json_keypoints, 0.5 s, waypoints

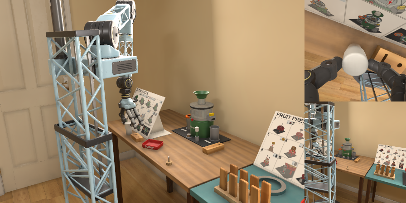R 395 302 89, 0 -3 -100, 8 -100 3, 44, tips 0 -35 176, 30 108 170, 0 32 178, -30 101 174. Camera -668 -1169 707, 64 73 -25, 74 -67 -5
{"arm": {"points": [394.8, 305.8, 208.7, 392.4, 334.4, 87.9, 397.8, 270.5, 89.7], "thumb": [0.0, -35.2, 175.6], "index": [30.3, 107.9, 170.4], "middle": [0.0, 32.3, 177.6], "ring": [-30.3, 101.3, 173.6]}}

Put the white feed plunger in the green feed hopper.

{"arm": {"points": [430.7, 265.2, 301.7, 429.0, 286.4, 181.1, 433.1, 237.4, 182.4], "thumb": [0.0, -14.8, 169.9], "index": [30.3, 108.9, 169.6], "middle": [0.0, 2.4, 167.7], "ring": [-30.3, 98.3, 175.4]}}
